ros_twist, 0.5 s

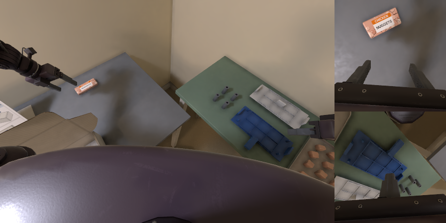R 289 -414 222, 25 26 -93, -6 97 25, 0. L 456 528 155, 20 -22 -96, 26 -93 26, 84. Base. Camera 116 7 641, 45 4 -89, 9 -100 0

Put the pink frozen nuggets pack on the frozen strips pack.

right_twist: {linear: {x: 0.000, y: 0.000, z: 0.000}, angular: {x: 0.00, y: 0.00, z: 0.00}}
right_gripper: {position: 0.000}
left_twist: {linear: {x: 0.139, y: 0.026, z: -0.039}, angular: {x: 0.32, y: -0.22, z: -1.26}}
left_gripper: {position: 0.084}
cmd_vel: {linear: {x: 0.000, y: 0.000}, angular: {z: 0.000}}
